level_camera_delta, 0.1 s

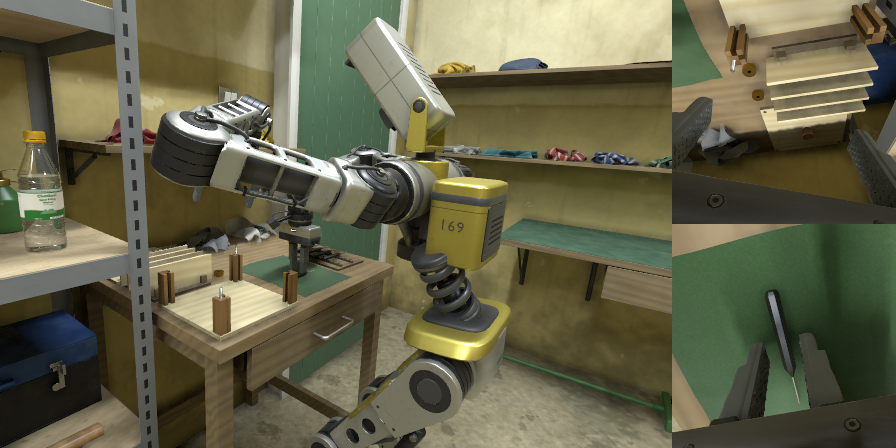R -84 349 995, 0 100 0, -80 0 60, 26. L -246 147 855, -35 90 25, -82 -17 -55, 110. Base. Camera 1182, 1 22 98, 100 -6 0

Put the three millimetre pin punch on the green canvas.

R506478511 B500500500
